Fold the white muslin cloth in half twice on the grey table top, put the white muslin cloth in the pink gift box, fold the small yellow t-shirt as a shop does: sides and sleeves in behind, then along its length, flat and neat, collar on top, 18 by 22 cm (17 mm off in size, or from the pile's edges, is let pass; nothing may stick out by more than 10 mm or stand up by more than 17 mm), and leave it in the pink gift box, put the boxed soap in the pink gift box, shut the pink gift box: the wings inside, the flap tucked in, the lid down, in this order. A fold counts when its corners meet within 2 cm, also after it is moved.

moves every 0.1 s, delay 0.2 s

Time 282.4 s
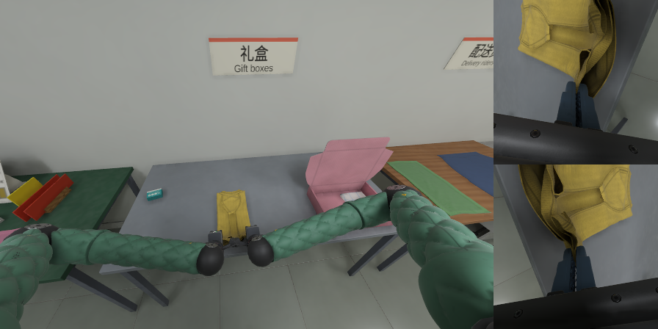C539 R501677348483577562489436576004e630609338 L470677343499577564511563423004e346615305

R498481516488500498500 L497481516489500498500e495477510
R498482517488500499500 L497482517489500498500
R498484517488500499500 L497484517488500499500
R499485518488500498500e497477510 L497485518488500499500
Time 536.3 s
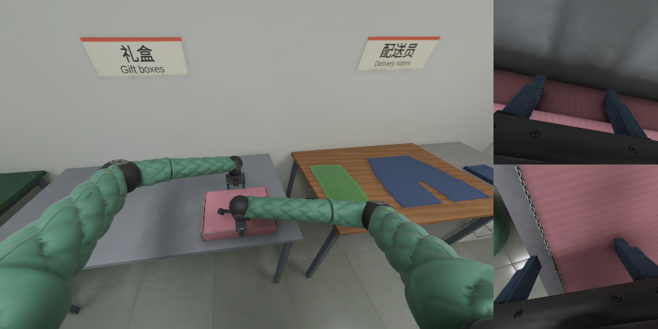C539 R491689365497597522488477597100e616628334 L482695426500600500599500513080e394593347

R499501499
hold
R500501499
R500502499
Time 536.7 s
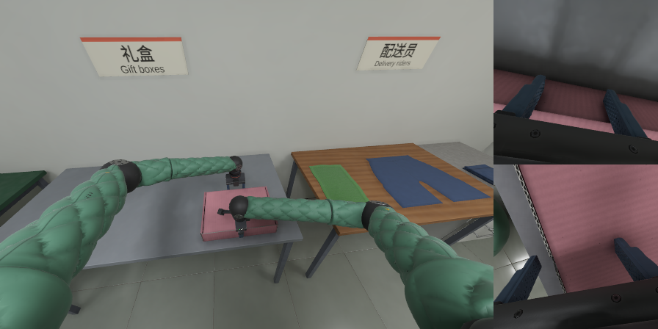C539 R490690365497597522488477597100e616629334 L482695426500600500599500513080e394593347

hold
R500499499500500500500
hold
hold
hold
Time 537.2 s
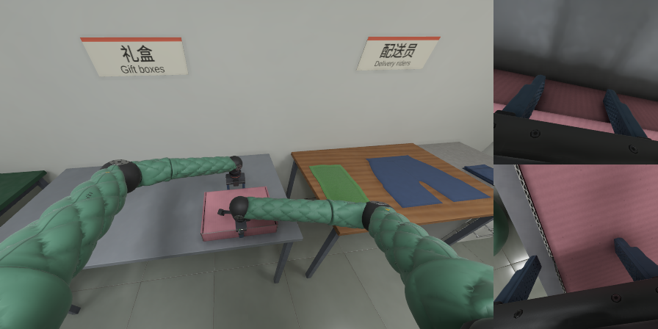C539 R491690364497597523488477596100e617629334 L482695426500600500599500513080e394593347

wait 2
R500497499499500499500 L499497500
R500494499 L499494503500500500510
R500491498 L498489504
R501488497500500500505 L497483504500500500515
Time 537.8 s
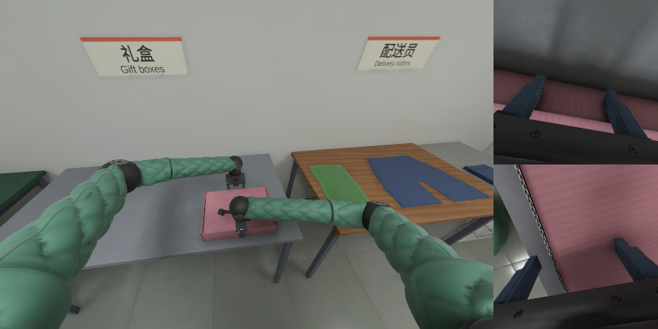C539 R491689364497597522487478597100e616628334 L482694427500600500599500513080e394592347

R502483497 L495476503
R503478498500500500510 L493471503500500500510
R503475497 L489468500e494487501
R503475497 L487468498e492487500
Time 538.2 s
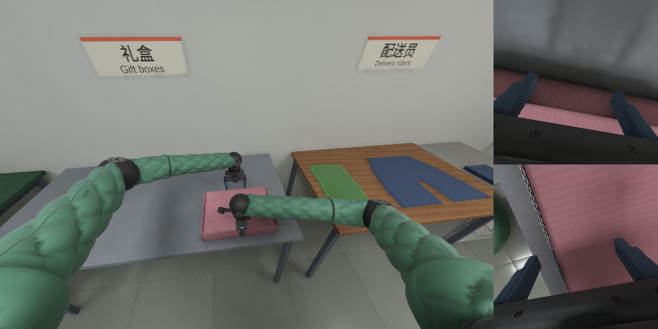C539 R491685364497598522487478597105e617627334 L481689428500600500599500513100e392590347

R502483498 L491479498e498493501
L496492499
R500499499 L500499499
hold
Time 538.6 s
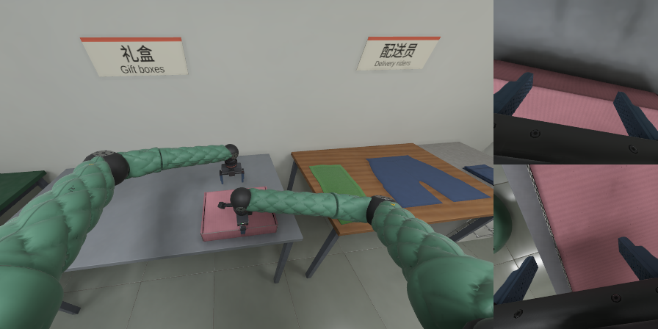C539 R493676363497598522487478597110e619623336 L477677429500600500599500513110e387583347

hold
hold
R498498498
R497498498
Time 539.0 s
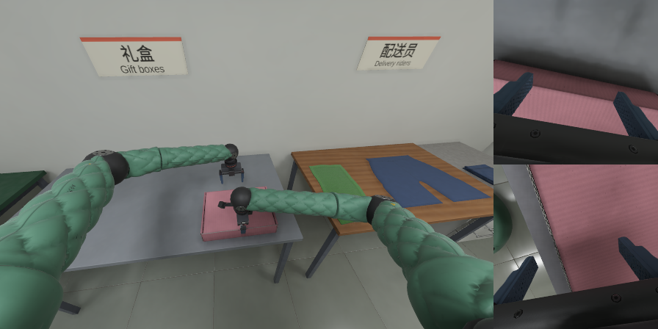C539 R493676363497598522487478597110e619623336 L477677429500600499599500513110e387583347

hold
hold
hold
R505491498 L490491496
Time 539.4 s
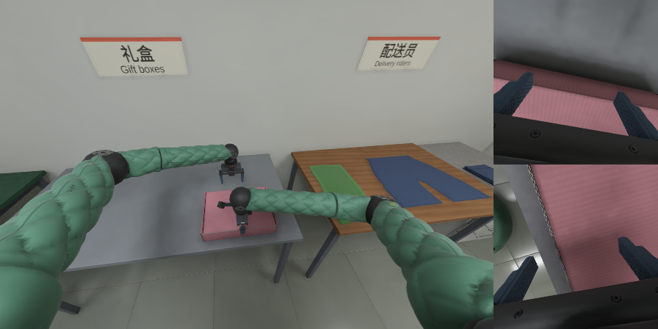C539 R492676363497598522487478597110e618623336 L477677429500600500599500513110e387583347

R510483497 L478483494
R516476496 L466475489
R521473494 L460472485e467486486
R527472495 L457472481e464485483
